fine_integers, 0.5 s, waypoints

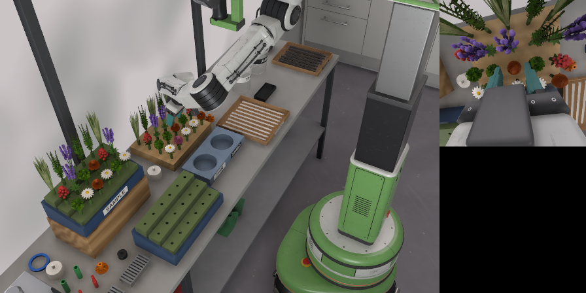R 712 170 893, 34 1 -94, 1 -100 0, 48. Base. Camera -285 1319 2192, 40 -59 -70, -85 -52 -5
71157,17023,89324,-30906,-145,-5400,4773,0,0,0

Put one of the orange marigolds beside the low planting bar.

71178,17004,84763,-30876,-282,-5491,4188,-7,8,0
